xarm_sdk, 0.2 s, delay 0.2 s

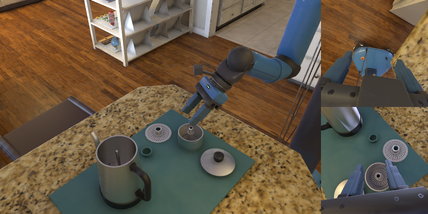R 478 -441 1055, 47 -44 -77, -68 -73 0, 46. L 528 62 982, 0 0 -100, 0 -100 0, 94. Base. Camera 1061 -221 1629, -66 -37 -66, -48 88 -1
right.set_servo_cartesian([477.6, -441.1, 1055.3, 179.8, -40.1, -42.6])
right.set_gripper_position(412)
left.set_servo_cartesian([528.1, 61.9, 981.6, 180.0, 0.0, 0.0])
left.set_gripper_position(850)
base.move(0.0, 0.0, 0.0)

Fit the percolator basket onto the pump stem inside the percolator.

right.set_servo_cartesian([469.6, -437.9, 1042.9, 179.8, -39.9, -42.6])
left.set_servo_cartesian([528.4, 61.8, 981.4, 180.0, 0.0, 0.0])
base.move(0.2, 0.1, 0.0)
